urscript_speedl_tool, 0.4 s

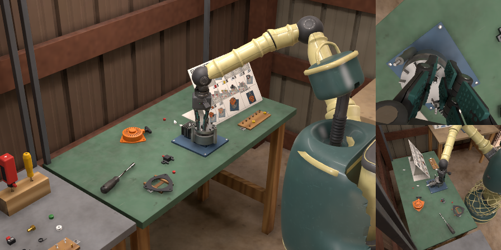R 65 1153 1993, 1 100 0, -100 1 2, 15. Base. Camera 1279, 0 50 86, 100 0 0

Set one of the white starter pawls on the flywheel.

speedl(in_tool([-0.067, 0.051, -0.173, 0.00, 0.00, 0.43]), a=5)
rq_move(172)
set_base([0.000, 0.000, 0.000])
